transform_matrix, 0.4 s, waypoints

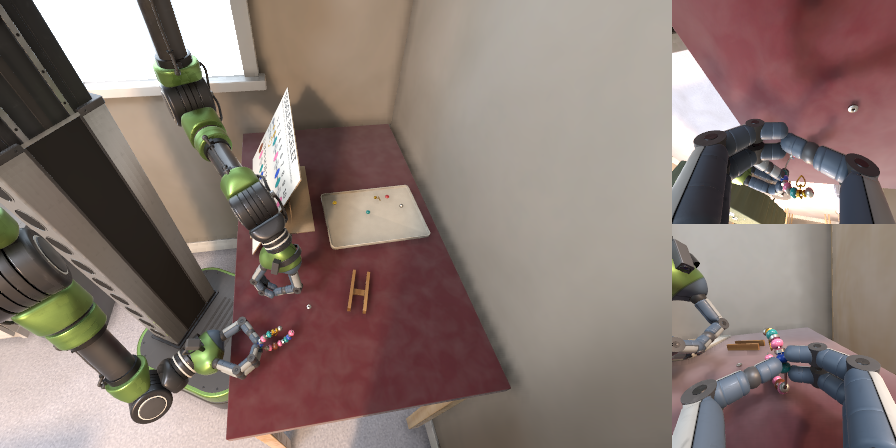R 412 -141 53, 89 43 13, 44 -90 -1, 3, tips 0 -11 129, 12 9 131, -12 11 131. L 386 -29 59, -9 -34 -93, 98 13 -15, 0, tips 0 6 128, 12 -5 130, -12 -4 130. Base. Camera 625 -303 732, -20 61 -77, 94 35 2
right matrix: -0.112 0.440 0.891 0.412 -0.070 -0.898 0.435 -0.141 0.991 -0.014 0.132 0.053; gripper: 0.003; thumb: 0.000 -0.011 0.129; index: 0.012 0.009 0.131; middle: -0.012 0.011 0.131
left matrix: -0.172 0.981 -0.095 0.386 0.930 0.130 -0.343 -0.029 -0.324 -0.147 -0.935 0.059; gripper: 0.000; thumb: 0.000 0.006 0.128; index: 0.012 -0.005 0.130; middle: -0.012 -0.004 0.130
base: 0.000 0.000 0.000

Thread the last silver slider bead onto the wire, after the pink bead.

right matrix: -0.112 0.440 0.891 0.412 -0.070 -0.898 0.435 -0.141 0.991 -0.014 0.131 0.053; gripper: 0.000; thumb: 0.000 -0.007 0.127; index: 0.012 0.008 0.130; middle: -0.012 0.003 0.126
left thumb: 0.000 0.005 0.127; index: 0.012 -0.005 0.129; middle: -0.012 -0.004 0.129
